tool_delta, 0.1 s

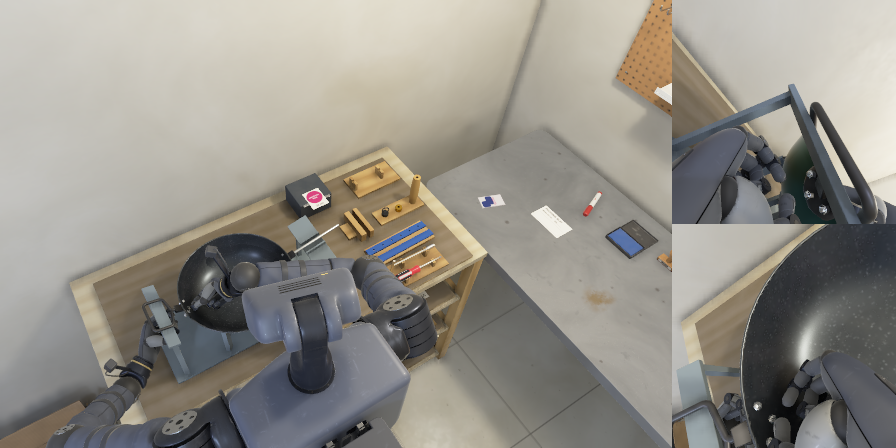R -357 1304 750, -76 51 -41, 0 63 78, 4, tips 17 33 106, 18 61 108, 6 43 74, -10 40 66, -21 39 59. L -399 1330 729, 84 -27 47, 47 -10 -88, 5, tips 18 -33 107, 18 -61 108, 7 -44 72, -10 -41 63, -21 -39 57. Base. Camera 1478, 1 78 62, 100 -2 0

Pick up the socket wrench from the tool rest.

R507494477500500500499t500500501i500500500m500500500r500500500l500500501 L498500484498486488499t500500500i500500500m500500502r500500502l501500502 B500500500
